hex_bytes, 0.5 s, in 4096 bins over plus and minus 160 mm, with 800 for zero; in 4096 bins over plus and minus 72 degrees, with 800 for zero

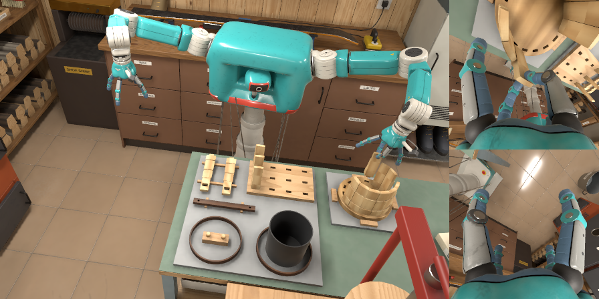R -318 769 1105, -1 100 1, -97 -1 26, 126, tips 0 -73 123, 72 0 123, 0 72 123, -72 0 123. L 602 878 933, -21 98 7, -32 0 -95, 5, tips 0 9 122, 75 0 122, 0 -9 122, -79 0 121. Base. Camera 1060, 3 69 73, 100 -5 0

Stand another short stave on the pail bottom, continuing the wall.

80080080080080080000080080080080080080080080080080080080084580D87A800800800FFF800800800800800800800800800800800800800800800
